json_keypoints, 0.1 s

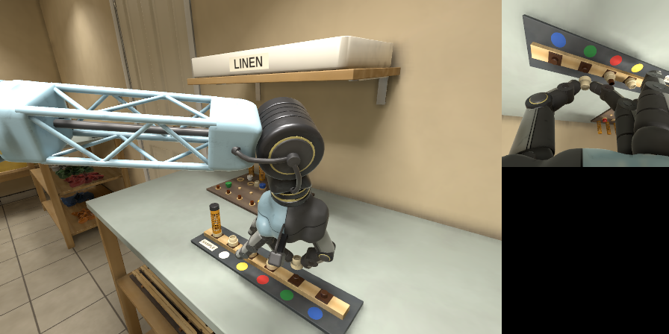R 635 -167 81, 27 22 -94, -55 83 4, 14, tips 0 -20 176, 30 110 169, 0 17 179, -30 106 171. Camera 358 -481 416, 48 81 -33, 85 -52 -5
{"arm": {"points": [601.8, -193.5, 193.1, 644.1, -181.1, 80.2, 625.4, -152.6, 81.4], "thumb": [0.0, -20.3, 176.2], "index": [30.3, 109.7, 169.1], "middle": [0.0, 17.1, 178.6], "ring": [-30.3, 106.5, 170.5]}}

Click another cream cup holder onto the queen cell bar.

{"arm": {"points": [596.2, -198.3, 184.3, 634.0, -180.5, 71.3, 623.0, -163.8, 72.0], "thumb": [0.0, -17.3, 175.2], "index": [30.3, 114.4, 165.2], "middle": [0.0, 11.1, 176.6], "ring": [-30.3, 107.5, 169.5]}}
